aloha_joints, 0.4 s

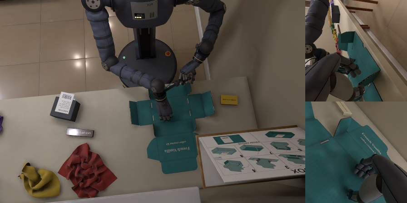R joints 37 0 -51 86 7 -78 36, 552 75 18, 0 0 -100, 96 29 0, 40, tips 14 20 125, 22 75 125, 4 75 125, -13 75 122, -27 77 109. L joints -19 38 1 136 52 -56 -77, 407 211 70, 70 8 -71, -7 100 4, 25, tips 15 -26 124, 23 -66 125, 6 -66 125, -10 -40 66, -21 -39 60. Torso joints 709. Base. Camera 801 -30 1279, -24 2 -97, 10 100 0
[-0.333, 0.665, 0.012, 2.381, 0.905, -0.981, -1.340, 0.26, 0.015, -0.026, 0.124, 0.023, -0.066, 0.125, 0.006, -0.066, 0.125, -0.010, -0.040, 0.066, -0.021, -0.039, 0.060, 0.637, 0.000, -0.891, 1.495, 0.125, -1.365, 0.636, 0.41, 0.014, 0.020, 0.125, 0.022, 0.075, 0.125, 0.004, 0.075, 0.125, -0.013, 0.075, 0.122, -0.027, 0.077, 0.109, 0.709, 0.000, 0.000, 0.000]

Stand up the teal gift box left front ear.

[-0.261, 0.630, -0.054, 2.268, 0.897, -0.953, -1.397, 0.14, 0.015, -0.032, 0.124, 0.023, -0.058, 0.125, 0.006, -0.061, 0.125, -0.010, -0.040, 0.066, -0.021, -0.039, 0.060, 0.627, 0.004, -0.898, 1.487, 0.117, -1.348, 0.639, 0.44, 0.015, 0.018, 0.125, 0.021, 0.075, 0.126, 0.004, 0.075, 0.125, -0.013, 0.075, 0.122, -0.028, 0.077, 0.110, 0.708, 0.000, 0.000, 0.000]
